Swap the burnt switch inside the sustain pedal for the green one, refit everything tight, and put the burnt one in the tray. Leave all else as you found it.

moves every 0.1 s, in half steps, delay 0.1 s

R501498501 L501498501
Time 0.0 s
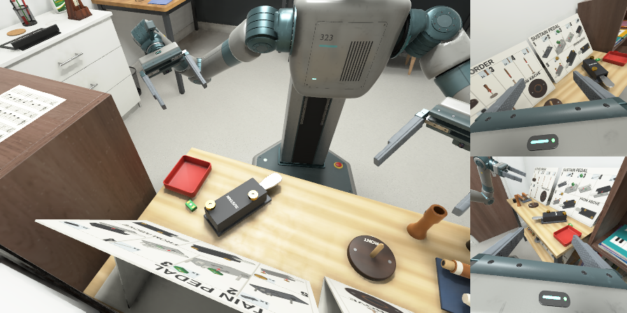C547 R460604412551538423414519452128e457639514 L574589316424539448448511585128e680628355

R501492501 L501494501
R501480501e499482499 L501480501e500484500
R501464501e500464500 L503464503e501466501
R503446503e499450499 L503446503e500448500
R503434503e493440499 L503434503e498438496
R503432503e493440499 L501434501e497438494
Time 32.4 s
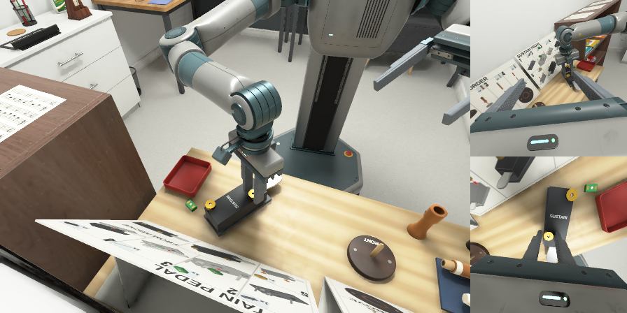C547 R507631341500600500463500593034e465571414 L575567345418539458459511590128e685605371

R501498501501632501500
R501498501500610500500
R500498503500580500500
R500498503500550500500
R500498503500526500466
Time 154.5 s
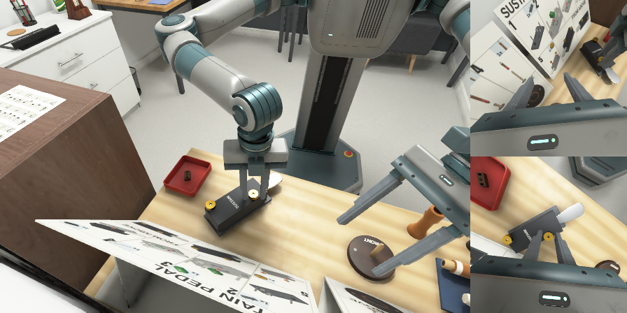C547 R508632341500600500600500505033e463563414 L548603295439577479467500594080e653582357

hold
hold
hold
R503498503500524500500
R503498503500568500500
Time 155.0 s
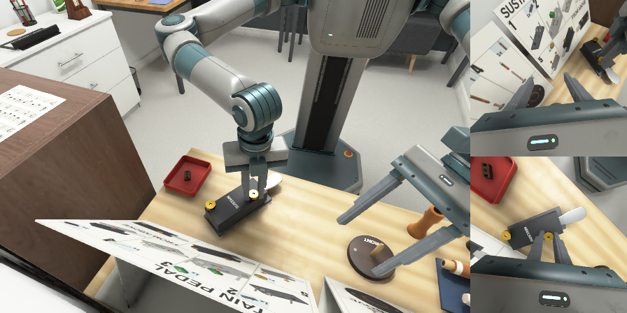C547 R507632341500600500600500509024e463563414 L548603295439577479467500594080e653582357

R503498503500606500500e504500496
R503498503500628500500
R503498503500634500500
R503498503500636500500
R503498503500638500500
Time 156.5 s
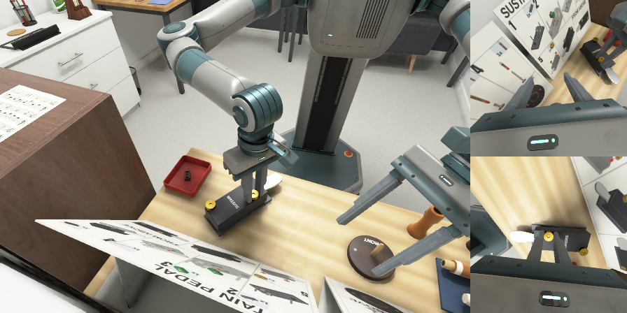C547 R507632341500600500406500466024e464568414 L548603295439577479467500594080e653582357

R503498503500638500500
R503498503500638500500
R503498503500638500500
R503498503500638500500
R503498503500638500500e504508498
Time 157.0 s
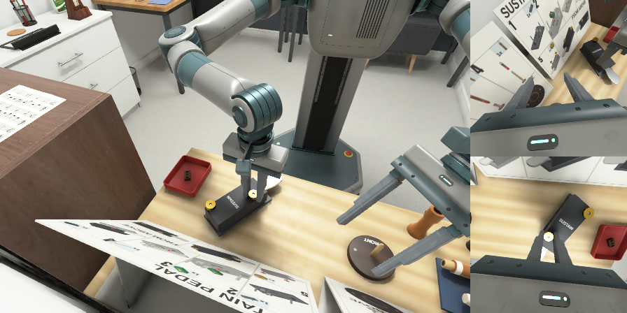C547 R507632341500600500421500561024e465570414 L548603295439577479467500594080e653582357

R503498503500638500500
R503498503500638500500
R503498503500636500500
R503498503500636500500
R503498503500614500500
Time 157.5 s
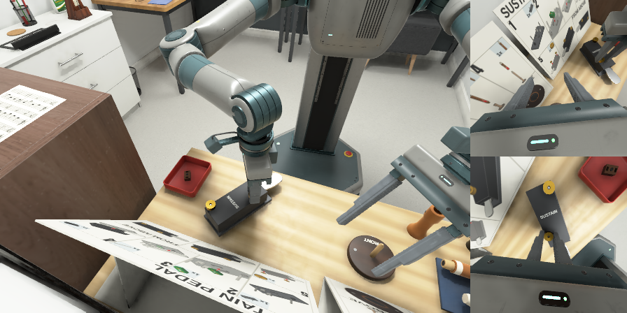C547 R508632341500600500509500600024e465572414 L548603295439577479467500594080e653582357

R503498503500572500500
hold
hold
hold
hold
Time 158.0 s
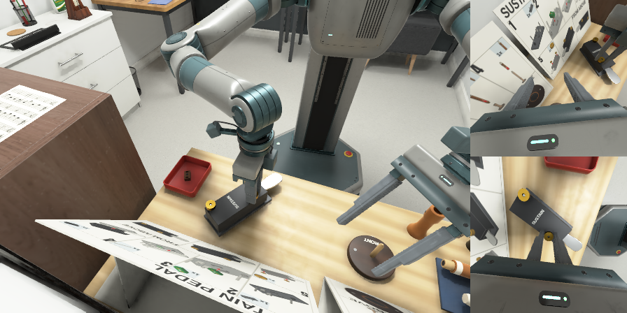C547 R508632341500600500540500592024e465573415 L548603295439577479467500594080e653582357

R503498503500500500510
hold
hold
hold
R500498500500492500500
R501498501500452500500
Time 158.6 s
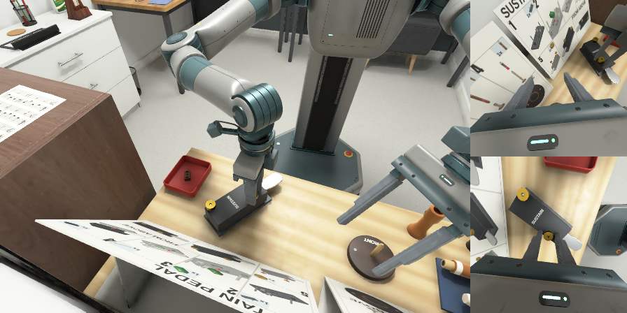C547 R508632341500600500540500592034e465573414 L548603295439576479467500594080e653582357

R501496501499408499500
R500496503499376499500
R500498503500364500500
R500498503500360500500
R501498501500358500500
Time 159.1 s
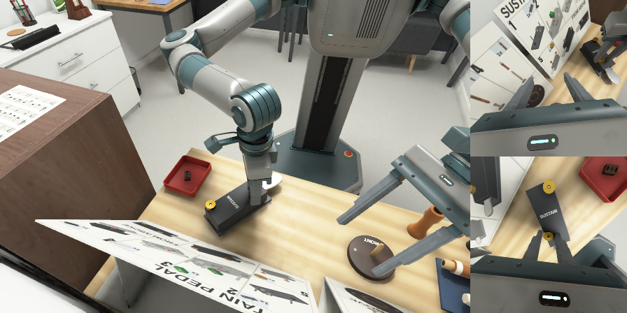C547 R508632341501600500479500598034e465572415 L548603295439576479467500594080e653582357

R501498501499358499500
R501496501499358499500
R500496503499358499500
R500496503499358501500
R501498501500358500500
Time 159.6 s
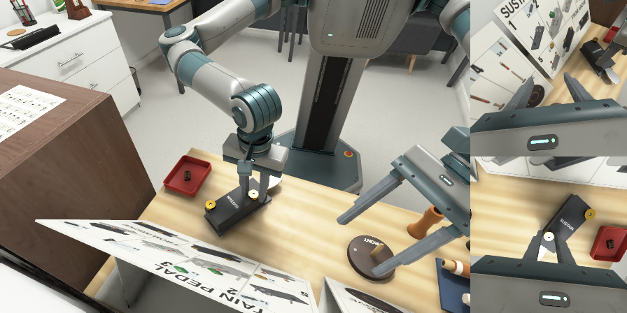C547 R508632341500600501402500521034e464569414 L548603295439577479467500594080e653582357

R501498501500358500500
R501498501500358500500
R501498501499358499500
R501498501500358500500
R501498501500358500500
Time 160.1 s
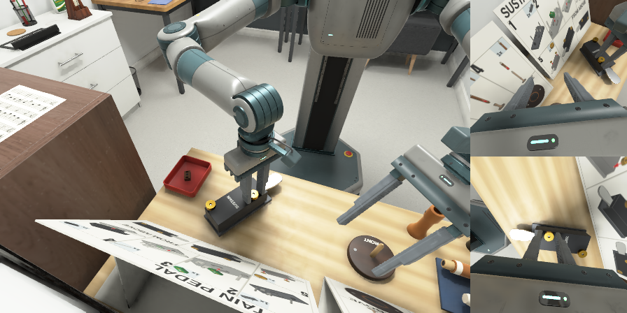C547 R508632341500600500432500426034e464567414 L548603295439576479467500594080e653582357

R501498501500358500500
R501498501500358500500
R501498501500358500500
R501498501500358500500
R501496501500358500500
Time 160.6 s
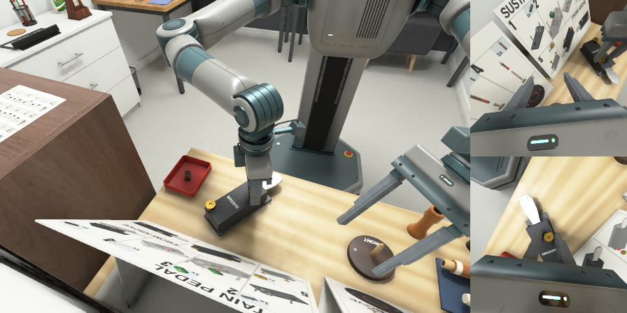C547 R508632341499600500529500404034e464565414 L548603295439577479467500594080e653582357

R501496501500358500500
R501496501500358500500
R501498501500362500500
R501498501500382500500
R500498503500408500500
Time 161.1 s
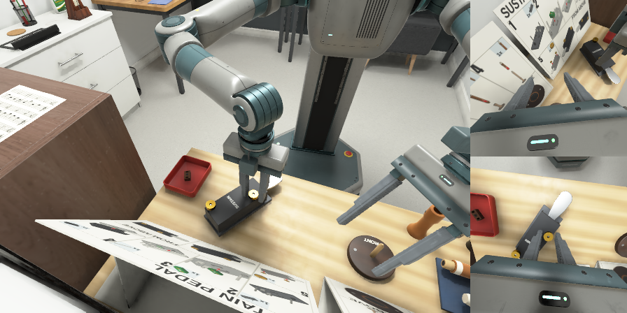C547 R508632341500600500594500466034e463564414 L548603295439576479467500594080e653582357

R500498503500440500500
R501498501500464500467
R501498501
hold
R501498501500498500500
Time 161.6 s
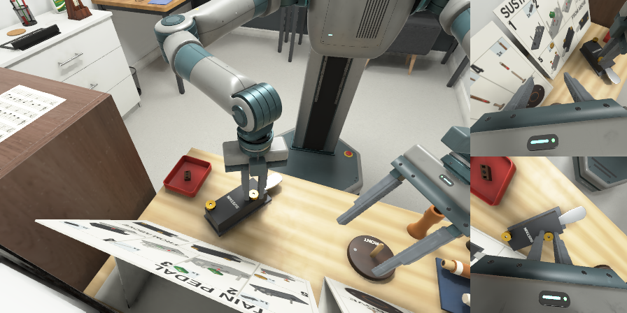C547 R508632341500600500599500511024e463563414 L548603295439577479467500594080e653582357

R501498501500506500500e504496496
R501498501500544500500
R501498501500588500500
R501498501500620500500
R501498501500632500500
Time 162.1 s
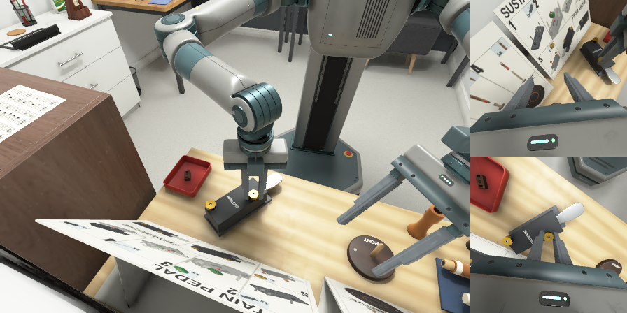C547 R508632341500600500598500481024e463563414 L548603295439576479467500594080e653582357

R501498501500636500500
R501498501500636500500
R501498501500638500500
R501498501500638500500
R501498501500638500500
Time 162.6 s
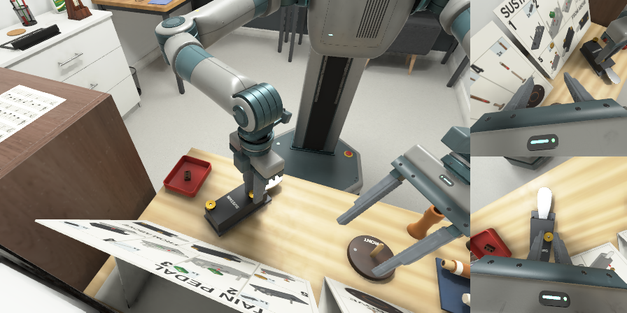C547 R508632341500600500538500408024e464565414 L548603295439577479467500594080e653582357

R500498503500638500500
R500498503500638500500
R500498503500638500500
R502498504500636500500e507504493
R502498504500636500500
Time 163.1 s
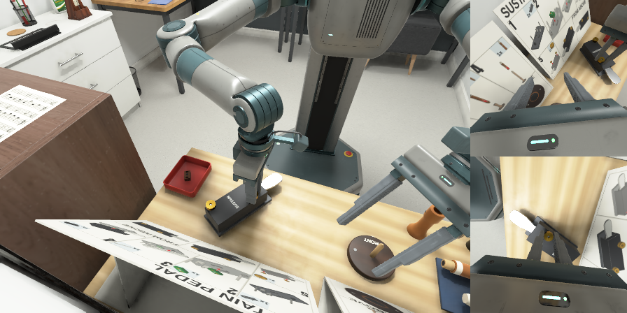C547 R508632341500600500442500418024e464567414 L548603295439577479467500594080e653582357

R502498504500638500500
R502498504501638499500
R502498504501638499500
R502498504501638499500
R502498504501638499500
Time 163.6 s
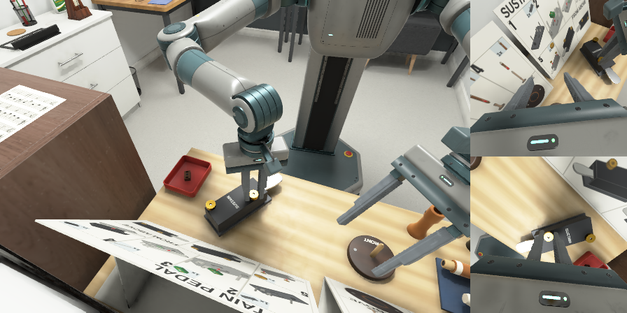C547 R508632341500600500400500505024e464568414 L548603295439577479467500594080e653582357

R503498503500638500500
R503498503500638500500
R503498503500638500500
R503498503500636500500
R503498503500636500500
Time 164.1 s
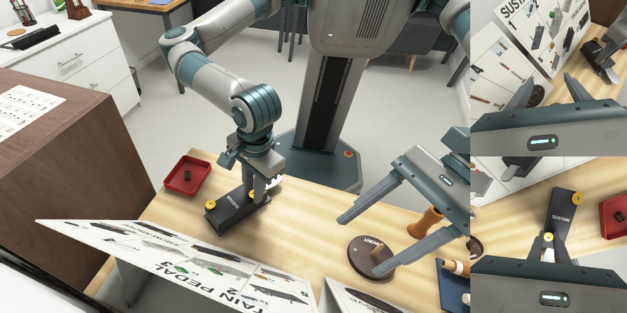C547 R507632341500600500451500587024e465571414 L548603295439577479467500594080e653582357

R503498503500638500500
R503498503500630500500
R503498503500594500500
hold
hold
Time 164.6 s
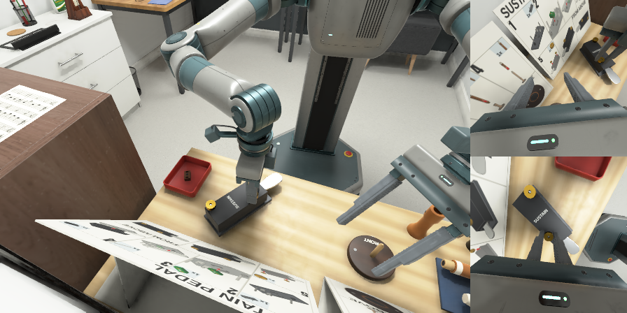C547 R507633341500600500535500594024e465574415 L548603295439577479467500594080e653582357

hold
hold
hold
R503498503500500500510
hold
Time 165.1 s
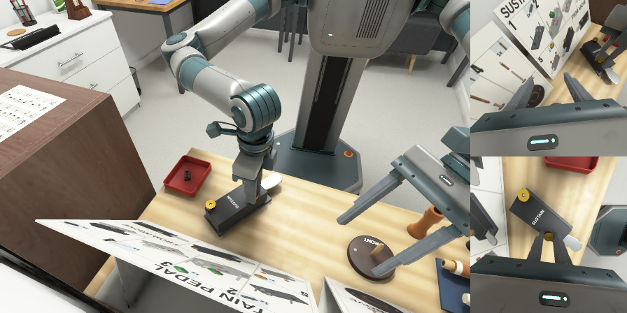C547 R507633341500600500539500592025e465574415 L548603295439577479467500594080e653582357

hold
hold
R501498501500474500500
R501498501500430500500
R501496501500390500500
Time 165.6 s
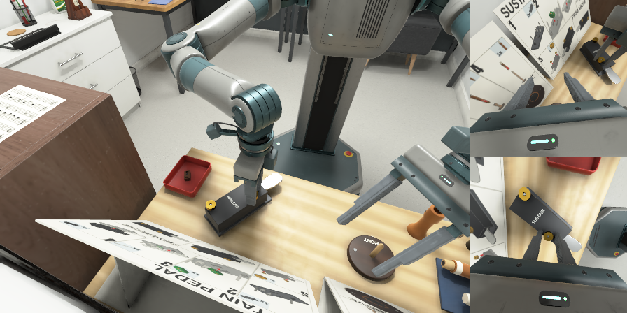C547 R508633341501600500532500595034e465574415 L548603295439577479467500594080e653582357

R501496501500370500500
R500498503500362500500
R499498501499358499500
R501498501499358499500
R501498501499358499500
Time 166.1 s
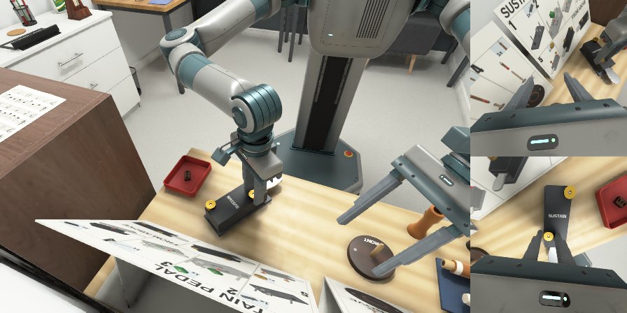C547 R508633341501600501433500574034e465571414 L548603295439576479467500594080e653582357

R501498501500358500500
R500496503500358500500
R501496501500358500500
R501496501499358499500
R501498501499358499500
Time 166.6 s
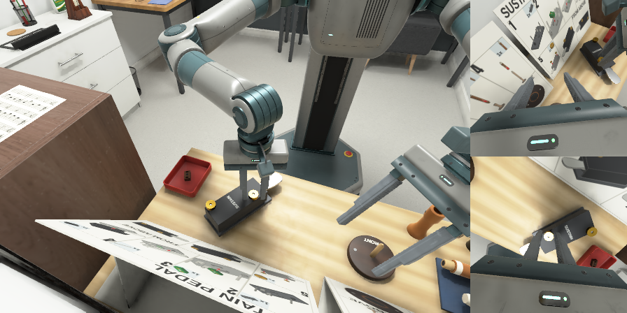C547 R508632341500600501400500490034e465569414 L548603295439577479467500594080e653582357

R500498503500358500500
R501498501500358500500
R501498501500358500500
R501498501500358500500
R501498501500358500500
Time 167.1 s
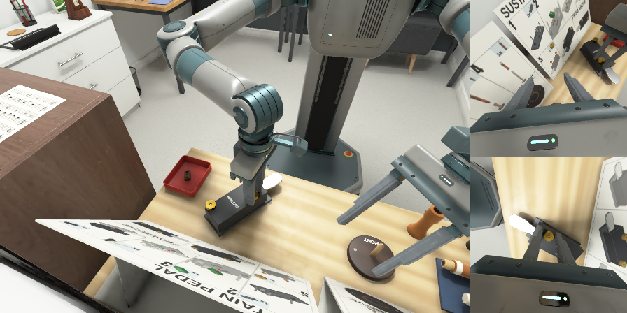C547 R508633341499600500468500405034e464566414 L548603295439576479467500594080e653582357

R501496501500358500500
R501498501500358500500e503484494
R501498501500358500500
R501498501500358500500
R501498501500358500500
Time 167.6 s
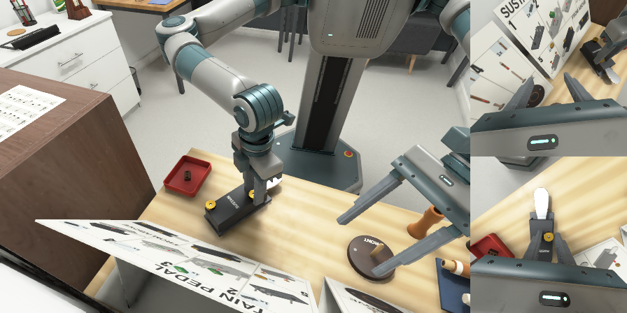C547 R508633341499600500557500418034e464564414 L548603295439577479467500594080e653582357

R501498501500358500500
R501496501500370500500
R501496501500392500500
R501498501500424500500
R501498501500454500500
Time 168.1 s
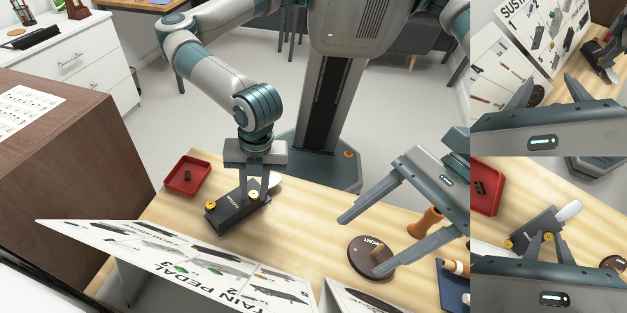C547 R508632341500600499600500501034e463562414 L548603295439576479467500594080e653582357

R501498501500476500466
hold
R503498503500496500500
hold
R501498501500522500500
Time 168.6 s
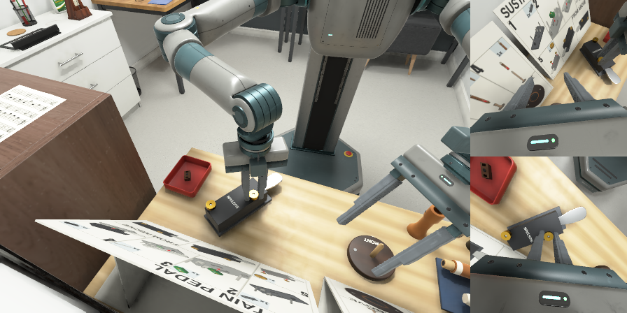C547 R508633341500600500599500512024e463562414 L548603295439577479467500594080e653582357

R501498501500566500500
R501498501500604500500
R501498501500624500500
R501498501500632500500
R501498501500634500500
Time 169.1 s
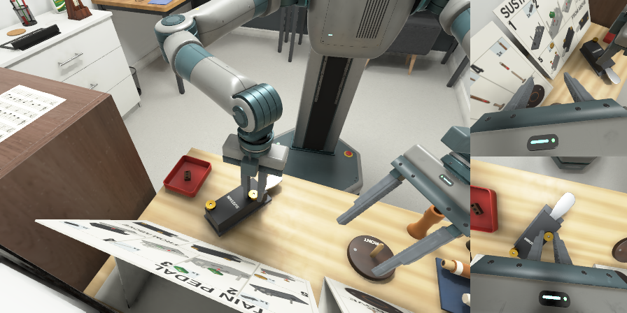C547 R508633341500600500585500447024e464563414 L548603295439577479467500594080e653582357

R503498503500634500500
R503498503500634500500
R503498503500634500500
R503498503500634500500
R503498503500634500500
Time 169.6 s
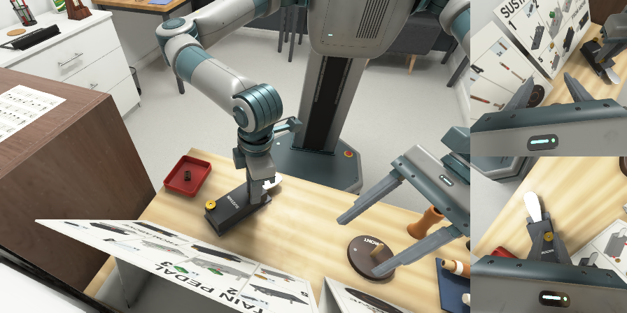C547 R508633341500600500513500401024e464565414 L548603295439577479467500594080e653582357

R503498503500634500500
R503498503500636500500
R503498503500636500500
R503498503500634500500e506508497
R503498503500634500500
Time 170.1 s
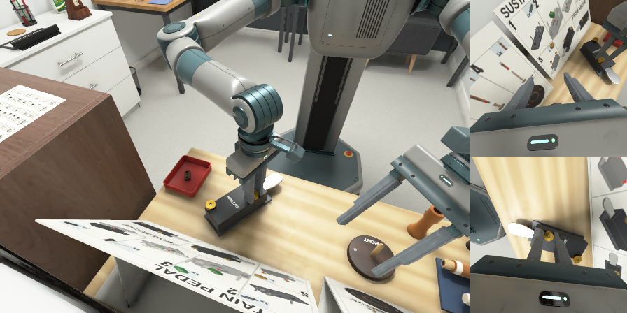C547 R508633341500600500418500443024e464567414 L548603295439577479467500594080e653582357

R503498503500634500500
R503498503500636500500
R503498503500636500500
R503498503500634500500
R503498503500634500500
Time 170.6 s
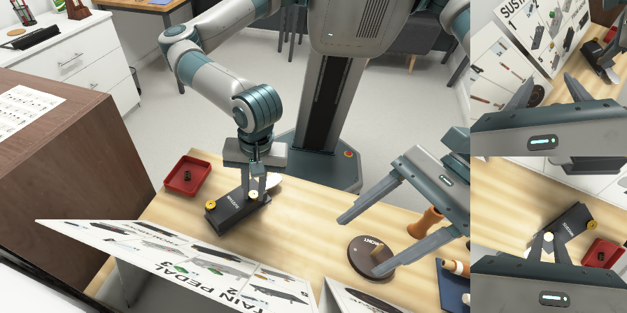C547 R508633341500600500404500527024e464569414 L548603295439577479467500594080e653582357

R503498503500634500500
R503500503500632500500e504510498
R503500503500628500500
R503500503500620500500
R501500501500614500500
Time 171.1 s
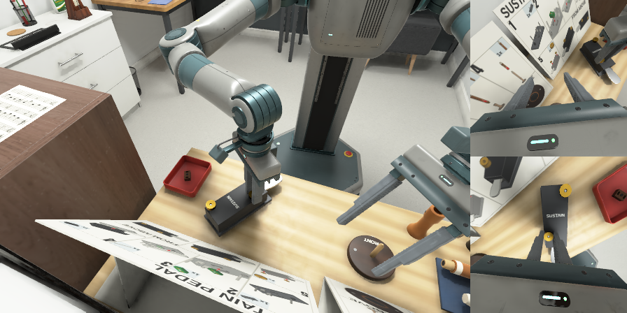C547 R508633341500600500474500597024e465571414 L548603295439577479467500594080e653582357

R501500501500606500500
R499500501500598500500
R500500503500576500500
R500500503500548500500
hold
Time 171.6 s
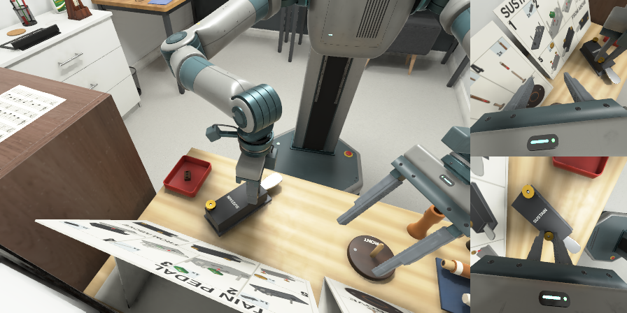C547 R508633341500600500535500594024e465573415 L548603295439577479467500594080e653582357

hold
hold
hold
R500500503500502500511
hold
hold
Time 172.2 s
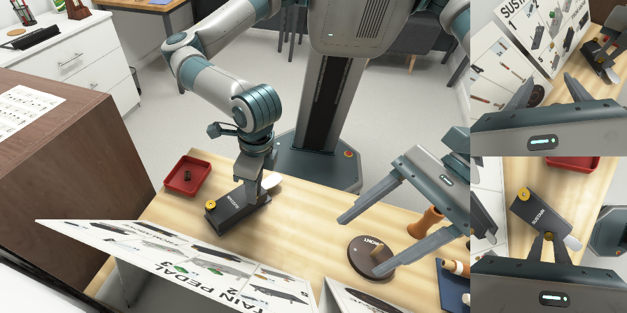C547 R508633341500600500538500592033e465574415 L548603295439576479467500594080e653582357

R501496501
R501494501
R503478503499498501500
R500460506497492503500
R496440516489470512500
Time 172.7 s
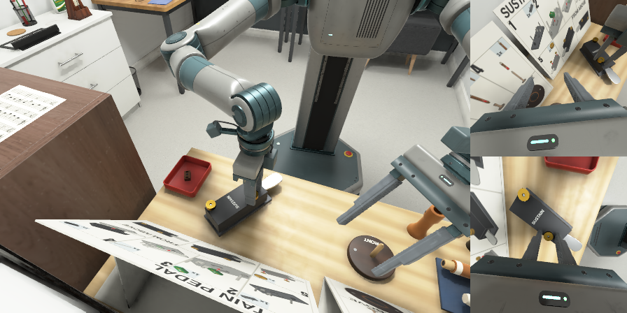C547 R508632341500600499538501592035e465573415 L548603295439577479467500594080e653582357

R493430529481446521525
R489428550476428529500
R486434569476420535500
R484444586478416542500
R483452598481416548500
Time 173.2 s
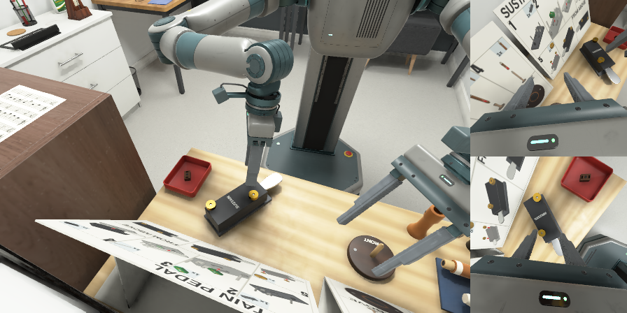C547 R505617352485596479488520597060e455565424 L548603295439576479467500594080e653582357

R482456608485418552500e446460570
R482458614488422554500e456460566
R482460614491426557500
R483462607495434555500
R488470581499450545500
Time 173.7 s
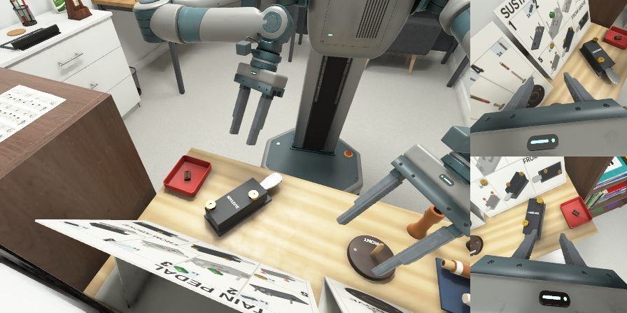C547 R500608374468583454431512571060e445557438 L548603295439576479467500594080e653582357

R495482547501472528500
R498492520
hold
hold
hold
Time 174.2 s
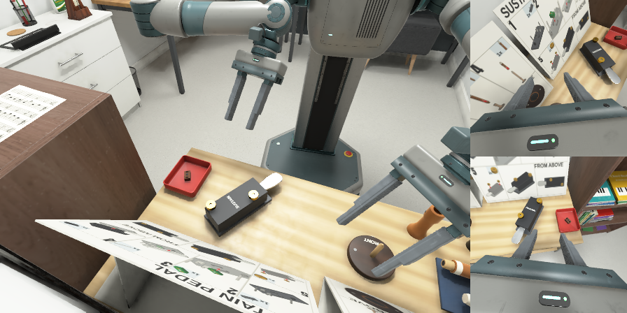C547 R499606380464579450422503562060e444556440 L548603295439577479467500594080e653582357

hold
hold
hold
hold
hold
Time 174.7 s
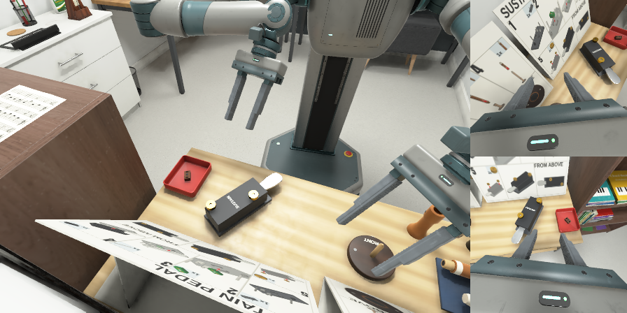C547 R499606380464579451422503562060e444556440 L548603295439577479467500594080e653582357

hold
hold
hold
hold
hold
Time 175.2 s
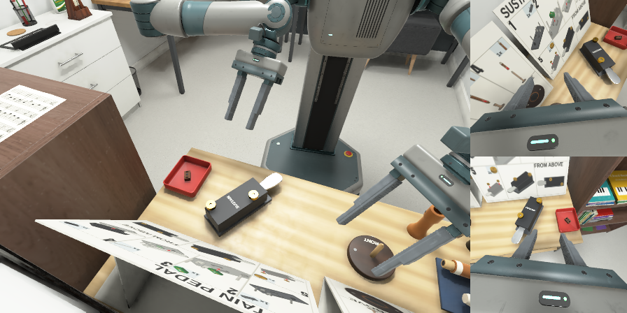C547 R499606380464579451422503562060e444556440 L548603295439577479467500594080e653582357

done
